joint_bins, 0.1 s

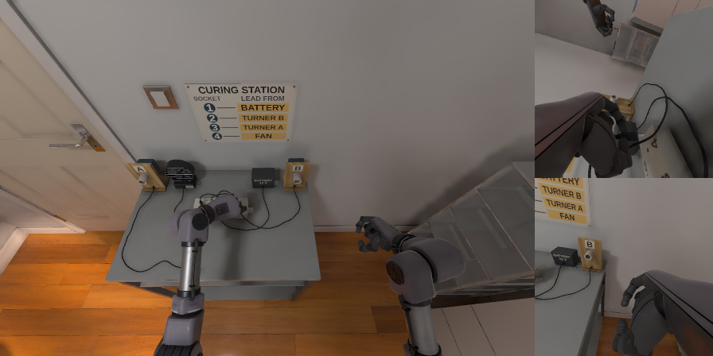R joints 0 20 129 25 -88 40, 456 -277 979, 3 41 -91, 96 -27 -9, 11, tips 15 28 108, 23 65 110, 5 43 74, -11 40 66, -27 37 60. L joints 16 -5 96 39 -69 -92, 601 119 905, 63 -8 -77, -14 97 -21, 0, tips 14 -35 108, 22 -55 109, 5 -45 63, -12 -43 55, -28 -40 50. Torso joints 580. Base. Head 0 54. Camera 233 0 1603, 58 0 -81, 0 -100 0

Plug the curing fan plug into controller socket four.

128 128 128 128 128 128 29 128 128 128 128 128 128 128 128 128 128 128 128 128 128 128 128 128 128 128 128 128 0 128 130 129 128 126 129 128 128 128 128 127 128 128 128 128 128 128 128 128 128 128
